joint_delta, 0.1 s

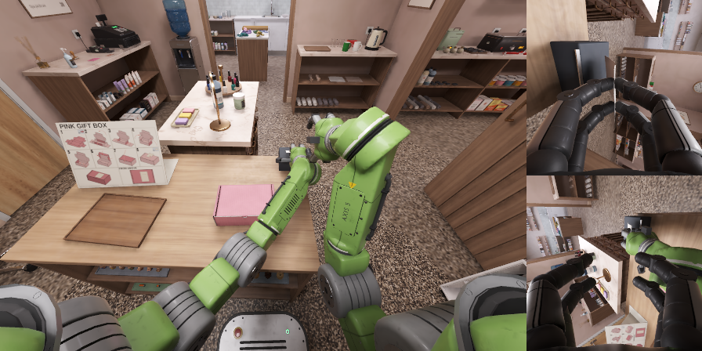R joints -9 -20 94 88 122 134 -47, 530 -160 365, 83 0 -56, -56 0 -83, 53, tips 18 -35 147, 18 34 147, -18 34 147, -18 -34 147. L joints -39 25 37 48 122 66 23, 723 -157 158, 90 -6 -42, 42 -2 91, 0, tips 18 5 146, 18 -6 146, -18 -4 146, -18 7 147. Torso joints 612. Base. Camera 113 -3 659, 68 -1 -73, -2 -100 0

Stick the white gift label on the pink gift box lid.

R500500500500500500500501t500500500i500500500m500500500r500500500 L499501507501499511491500t500489494i500514494m500516492r500483491 B500500500
